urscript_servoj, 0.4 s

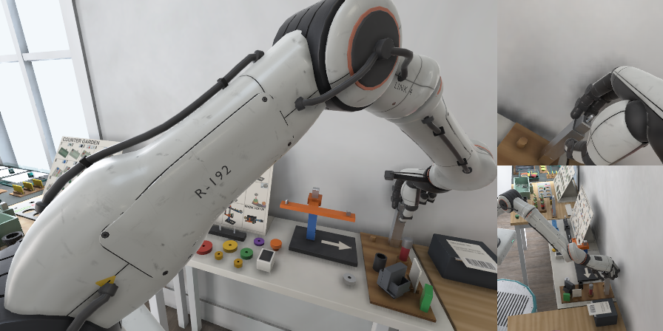R joints 23 46 73 55 42 -101, 846 -178 136, 26 8 -96, 91 32 27, 34, tips 22 40 176, 33 95 178, 9 95 178, -14 57 93, -31 55 84. Torso joints 472. Camera 74 -211 481, 72 62 -31, 65 -76 1
servoj([0.4076, 0.8020, 1.2793, 0.9577, 0.7252, -1.7593])
rq_move(191)
set_thumb([0.022, 0.040, 0.176])
set_index([0.033, 0.095, 0.178])
set_middle([0.009, 0.095, 0.178])
set_ring([-0.014, 0.057, 0.093])
set_little([-0.031, 0.055, 0.084])
set_torso([0.472])

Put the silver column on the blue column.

servoj([0.4071, 0.8014, 1.2800, 0.9588, 0.7240, -1.7606])
rq_move(199)
set_thumb([0.021, 0.042, 0.176])
set_index([0.033, 0.090, 0.178])
set_middle([0.009, 0.092, 0.178])
set_ring([-0.014, 0.057, 0.094])
set_little([-0.030, 0.056, 0.085])
